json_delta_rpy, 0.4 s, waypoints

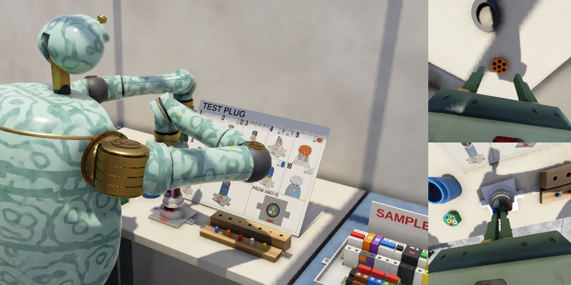R 364 -26 106, 0 0 -100, 21 -98 0, 6. L 638 236 76, 0 1 -100, 80 61 1, 65. Base. Camera -456 -1060 748, 64 67 -37, 73 -69 2

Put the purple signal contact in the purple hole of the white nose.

{"right": {"position": {"x": 0.1, "y": 0.2, "z": 0.2}, "rotation": {"roll": 0.0, "pitch": 0.1, "yaw": 0.0}, "grip": 0.19}, "left": {"position": {"x": -0.9, "y": -0.5, "z": 0.6}}, "base": {"forward": 0.0, "left": 0.2, "turn_left": 0.0}}
